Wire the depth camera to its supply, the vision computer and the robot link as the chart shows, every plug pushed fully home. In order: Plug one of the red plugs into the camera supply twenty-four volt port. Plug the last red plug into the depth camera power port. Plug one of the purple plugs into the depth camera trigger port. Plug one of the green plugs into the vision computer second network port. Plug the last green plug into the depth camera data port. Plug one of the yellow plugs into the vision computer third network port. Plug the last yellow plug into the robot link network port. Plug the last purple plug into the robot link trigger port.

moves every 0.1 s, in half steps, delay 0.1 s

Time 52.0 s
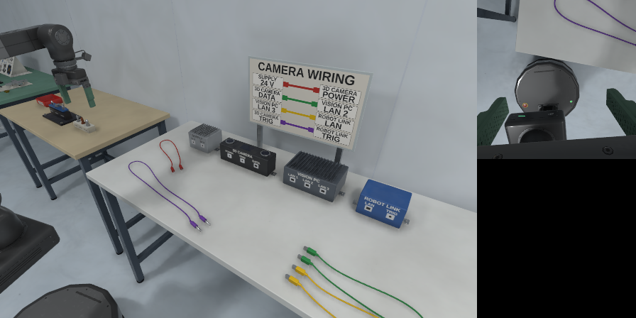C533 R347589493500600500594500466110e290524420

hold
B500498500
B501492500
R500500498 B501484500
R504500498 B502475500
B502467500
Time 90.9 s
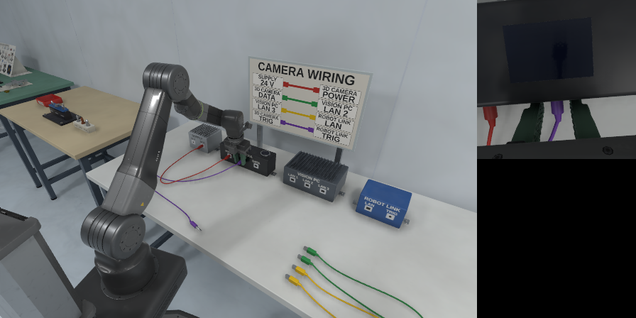C533 R495669511511598515581500441028e444554444

R495452460
R502452432500496500500
R516462406500486504500
R531476393500476508500
R543486393500464510500
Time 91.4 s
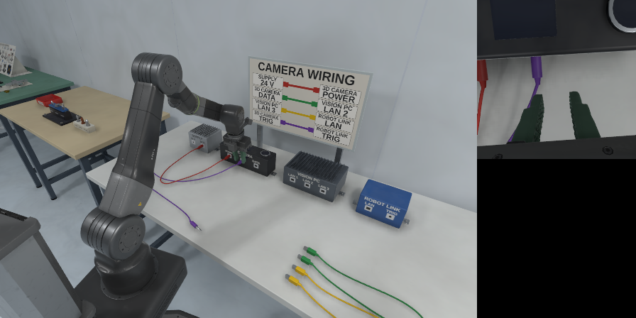C533 R497658494508598516585502447028e444543429

R547492397500456512500
R551496399498452514500
R553496399498452514500
R553496399496452514500
R555496399494450512500
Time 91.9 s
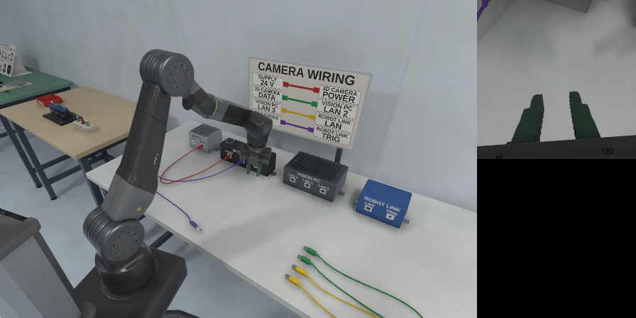C533 R511657466489598515598513486028e456543418

R555498401494450512500
R557500401492450512500
R559502399490450510500
R559502399490450510500
R559502397490450508500
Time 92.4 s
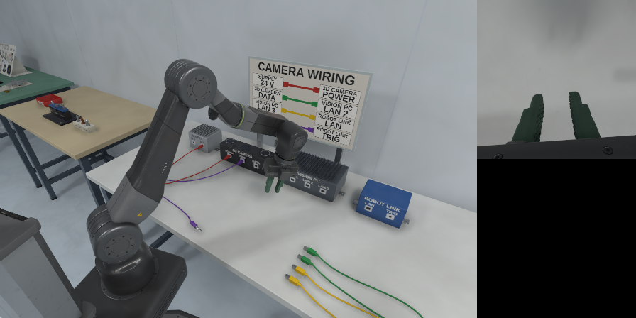C533 R527657439475597499592524531028e471549412

R561504398488450508500
R561506400488450506500
R561508402488452504500
R556510405488460504500
R552512413492470502500
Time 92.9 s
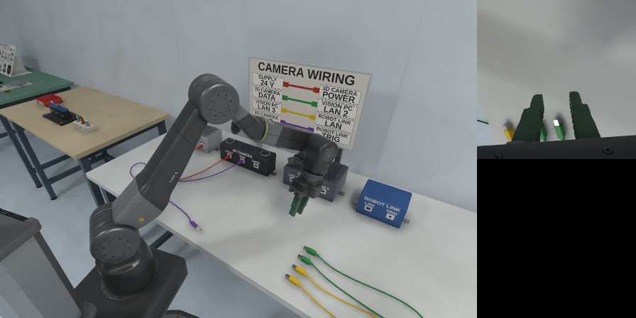C533 R544659412473594477567535565028e483557407

R544512427496482500500
R531510443
R521508463498498498500
R513506476
R504504488
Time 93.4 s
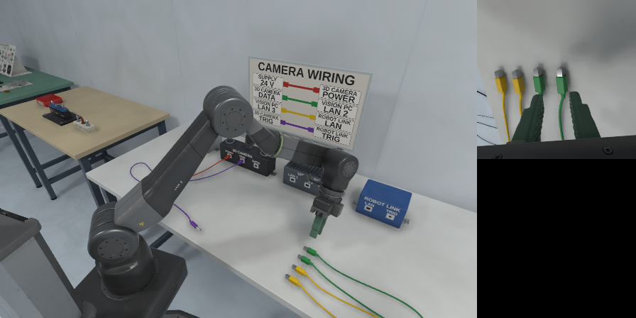C533 R554662396475593472559538571028e489561402

hold
hold
hold
hold
R494514498500500500490
R490532498500498500500
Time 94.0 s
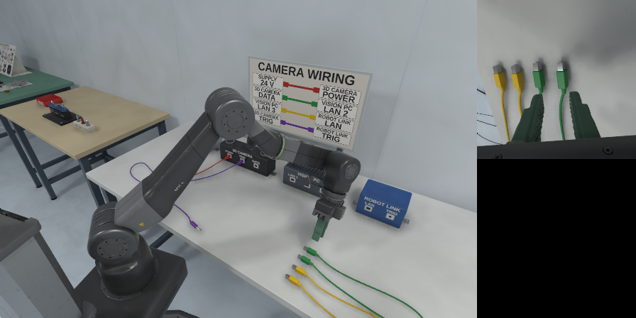C533 R554664395475593471559538571028e490561402

R490544498500496498500
R492544498
R494534498500498500500
R496522498
R498516500
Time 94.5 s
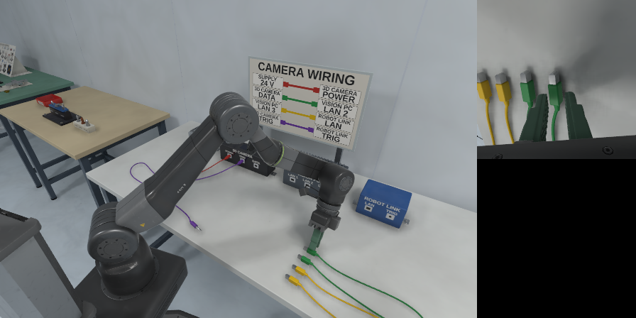C533 R553674394476593471558538572018e492565403

R498514500
R496508496
R494502494
R492502492
R490504492
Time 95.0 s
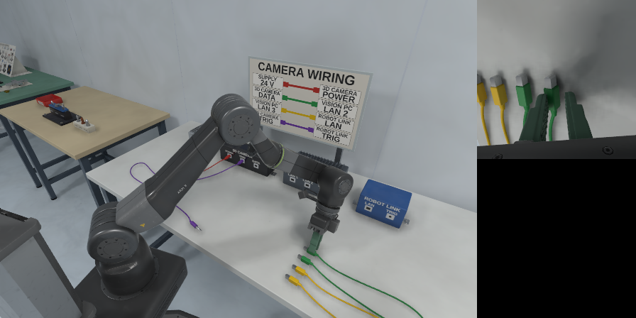C533 R552675394476593471558538572018e493565403

R492506492
R492508494502500498500
R494508494508500492500
R494508496514500488500
R496504498512500490500
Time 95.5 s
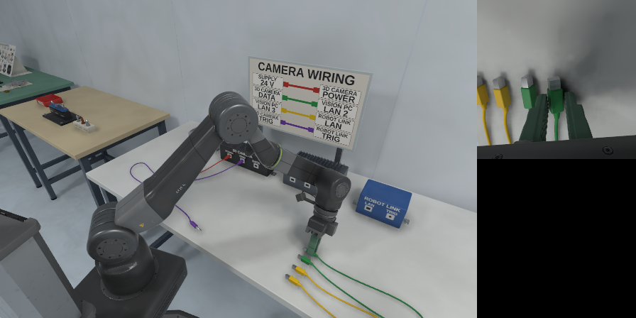C533 R551677392481595475559531574018e491563401

hold
hold
hold
R498498498512500490493
R496500496522500483500
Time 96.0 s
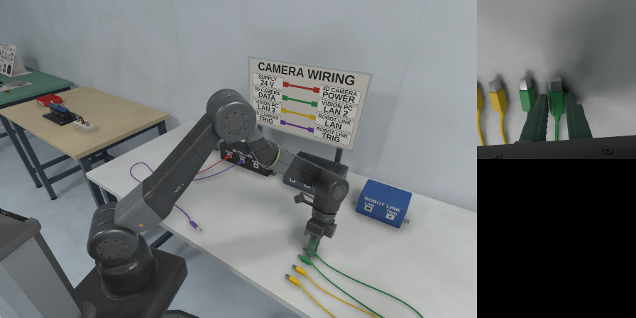C533 R551677392485597481561524576018e489560399

R494500494522500483495
R496500496518500484500
R496502498514500488500
R498502500508500494500
R498502500502500498496
